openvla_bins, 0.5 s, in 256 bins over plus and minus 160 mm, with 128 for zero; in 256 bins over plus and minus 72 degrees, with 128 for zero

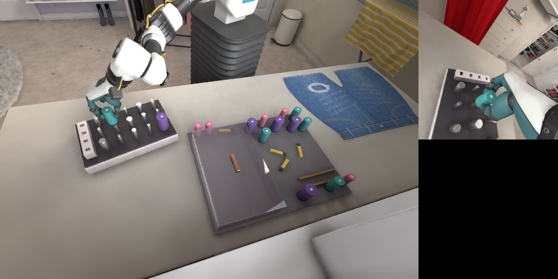R -317 -82 614, -11 57 81, -99 -4 -10, 23, tips 16 29 124, 23 67 125, 6 67 125, -10 43 56, -22 41 51. Base. Camera 621, 8 -57 -82

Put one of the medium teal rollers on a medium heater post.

126 146 155 128 128 128 66 126 112 133 130 138 130 128 136 130 128 128 128 128 128 128 128 128 128
